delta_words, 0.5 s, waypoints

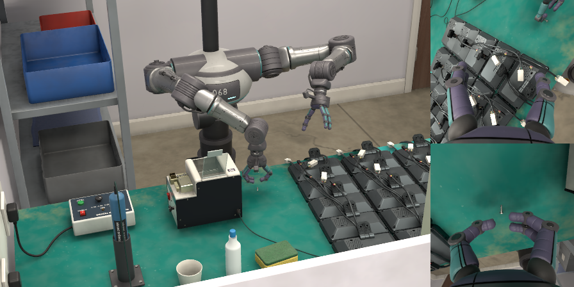R 86 1125 1753, 0 100 0, -100 0 0, 15, tips 0 -14 84, 8 13 85, -8 13 85. L 263 981 1820, -17 77 -62, -61 41 68, 83, tips 0 50 96, 8 -49 97, -8 -49 97. Camera 1912, -2 49 87, 100 3 0

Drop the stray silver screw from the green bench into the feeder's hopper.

R right 1 down 32 near 2 cw 5 open 1t500500499i500500500m500500500 Lt500500500i500500500m500500500
